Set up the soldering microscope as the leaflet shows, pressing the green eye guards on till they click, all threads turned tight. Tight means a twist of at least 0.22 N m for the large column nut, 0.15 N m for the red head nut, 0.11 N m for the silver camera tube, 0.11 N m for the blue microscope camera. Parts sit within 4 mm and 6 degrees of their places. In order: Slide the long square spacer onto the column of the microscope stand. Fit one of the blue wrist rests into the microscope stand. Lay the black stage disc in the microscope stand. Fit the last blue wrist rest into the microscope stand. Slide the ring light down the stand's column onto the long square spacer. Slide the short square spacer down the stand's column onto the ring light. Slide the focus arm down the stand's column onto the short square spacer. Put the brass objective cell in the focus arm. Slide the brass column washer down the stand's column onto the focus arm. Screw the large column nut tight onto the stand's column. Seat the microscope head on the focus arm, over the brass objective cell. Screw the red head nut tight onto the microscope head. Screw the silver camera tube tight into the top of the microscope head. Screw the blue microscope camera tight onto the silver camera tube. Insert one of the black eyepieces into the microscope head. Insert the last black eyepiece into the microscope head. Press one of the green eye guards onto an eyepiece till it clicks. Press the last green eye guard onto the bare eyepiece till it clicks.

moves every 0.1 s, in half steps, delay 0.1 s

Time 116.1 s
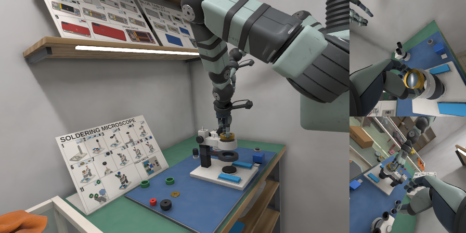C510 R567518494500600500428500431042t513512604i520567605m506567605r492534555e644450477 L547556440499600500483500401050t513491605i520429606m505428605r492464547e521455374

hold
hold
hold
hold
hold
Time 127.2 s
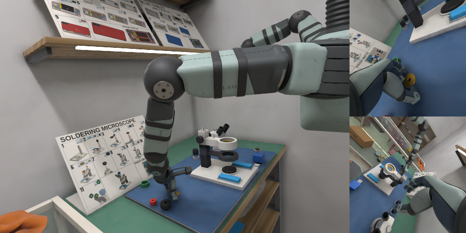C510 R567518494500600500428500431042t513512604i520567605m506567605r492534555e645450477 L490602414518598500507499400021t514484591i514437591m505463563r492466556e497497351

Li500505500
Lt500499500i500505500
Lt500498500i500505500
Lt501496500i501505500
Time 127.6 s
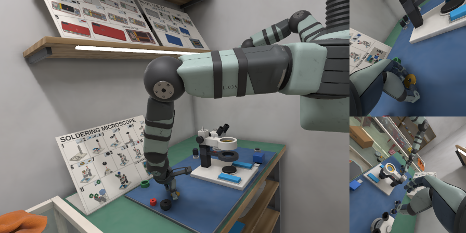C510 R567518494500600500428500431042t513512604i520567605m506567605r492534555e645450477 L490602414518598501507499400017t514483591i514443592m505463563r492466556e497497351

Lt500498499i500501499
L501502498t500496498i501503498m500500498r500500498
Lm500500497
Lr500500497
Lm500500497
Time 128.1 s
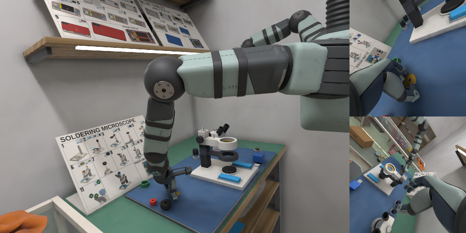C510 R567518494500600500428500431042t513512604i520567605m506567605r492534555e645450477 L490602414518598501507499400016t514482591i515442591m505463560r492466554e497497351

hold
Lm500500497r500500498
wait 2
L502488499m500500498r500500498
L502474499501502502500
